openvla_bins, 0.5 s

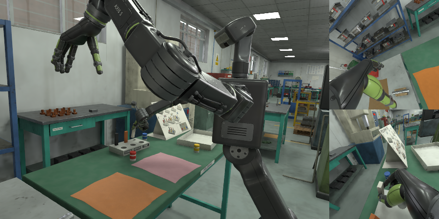R -193 122 1388, -62 57 54, 61 -8 79, 8, tips 15 29 124, 16 61 126, 7 44 70, -10 41 62, -21 40 56. L -238 -115 609, -4 99 16, 95 9 -30, 96, tips 15 12 123, 21 -106 124, 4 -106 125, -13 -107 122, -28 -104 102. Base. Camera 472, 5 -99 -16

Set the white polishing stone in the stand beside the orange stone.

127 134 133 117 137 103 0 127 131 128 128 127 128 128 128 127 128 128 128 128 128 128 128 128 128 128 128 128 255 128 128 128 128 128 128 128 128 128 128 128 128 128 128 128 128 128 128
